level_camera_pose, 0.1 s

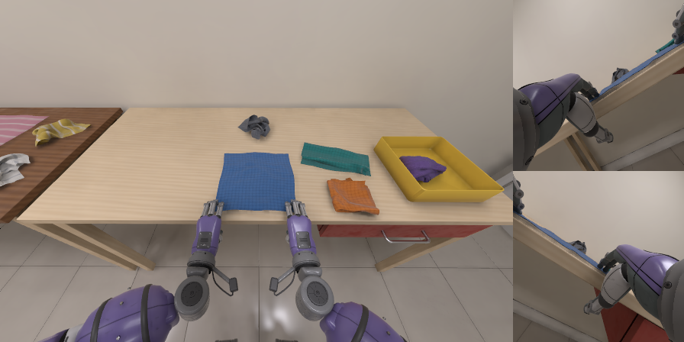R 105 512 255, 0 70 71, 0 -71 70, 79, tips 15 0 125, 21 95 125, 4 95 125, -13 94 122. L -117 512 254, 0 70 71, 0 71 -70, 79, tips 15 -1 125, 21 -94 126, 4 -94 125, -13 -94 121. Base. Head 0 48. Camera 1291, 0 74 67, 100 0 0
R526628314500570571500429570079t500500500i500500500m500500500r500500500 L471628313500570571500571430079t500500500i500500500m500500500r500500500 B500500500 E500500

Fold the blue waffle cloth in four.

R526628312500571571500429571077i499498500m501498500 L471628312500571571500571429077i500501500m501501500r501500500
